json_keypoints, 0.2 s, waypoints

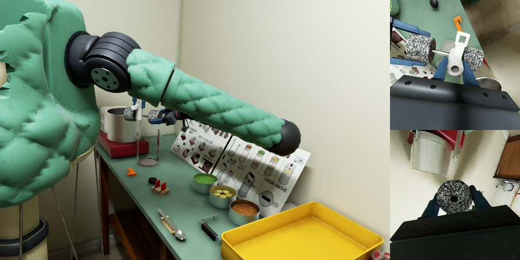R 621 -150 1121, 14 94 -30, -91 0 -42, 67. L 620 -62 1170, 1 0 -100, 0 100 0, 34. Base. Camera -617 -657 1442, 93 23 -27, 26 -96 7
{"right": {"points": [604.4, -263.4, 1156.7, 660.2, -150.0, 1139.1, 581.7, -150.2, 1102.3]}, "left": {"points": [619.3, -61.6, 1290.4, 620.1, -35.1, 1170.4, 620.1, -88.8, 1170.5]}, "base": [0.0, 0.0, 0.000]}

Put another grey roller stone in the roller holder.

{"right": {"points": [604.6, -237.2, 1157.7, 656.1, -123.8, 1138.4, 586.4, -123.9, 1105.7]}, "left": {"points": [620.0, -61.5, 1292.0, 620.6, -39.3, 1172.1, 620.6, -83.0, 1171.9]}, "base": [-0.1, -0.1, -0.001]}
